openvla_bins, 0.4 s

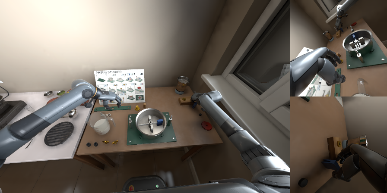R 438 50 821, 45 44 77, -59 -50 63, 34, tips 17 22 124, 26 72 125, 6 72 125, -13 40 66. L -202 65 624, 1 69 72, -88 35 -33, 40, tips 17 -19 124, 26 -75 124, 6 -75 125, -13 -40 67. Base. Head -4 46. Camera 698, 0 -69 -72

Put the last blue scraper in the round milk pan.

128 135 135 128 128 128 91 128 128 128 128 128 128 128 128 128 128 128 128 128 128 128 128 128 128 106 128 128 128 128 128 128 128 128 128 128 128 128 128 128 128 128 128
